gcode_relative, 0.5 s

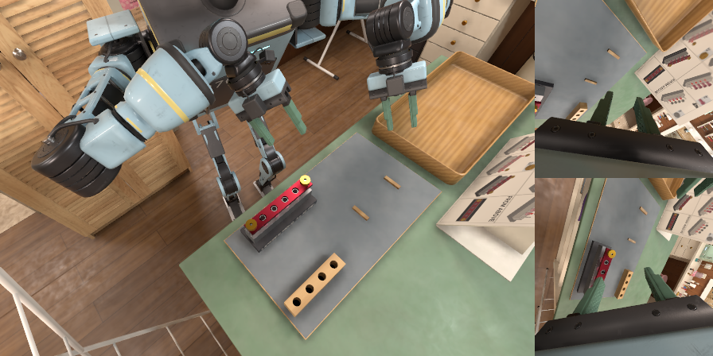R 428 -12 256, 49 32 -81, 46 69 55, 70. L 504 254 218, 58 1 -81, 60 67 44, 38. Base. Camera 761 -201 702, -48 20 -85, 46 89 -5

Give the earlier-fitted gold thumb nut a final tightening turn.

M2
